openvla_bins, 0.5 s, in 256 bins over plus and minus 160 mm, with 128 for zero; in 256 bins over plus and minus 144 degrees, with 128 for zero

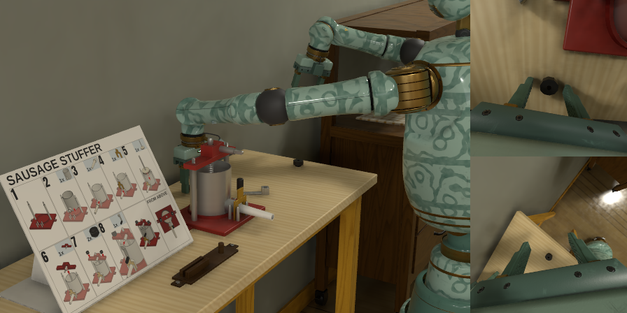R 222 -202 2327, -26 89 38, 92 10 39, 71. L -116 81 2030, -1 95 32, -63 24 -74, 57. Base. Camera 727, 0 -95 -31

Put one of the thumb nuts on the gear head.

128 128 128 128 128 128 165 128 128 128 128 128 128 54 128 128 128
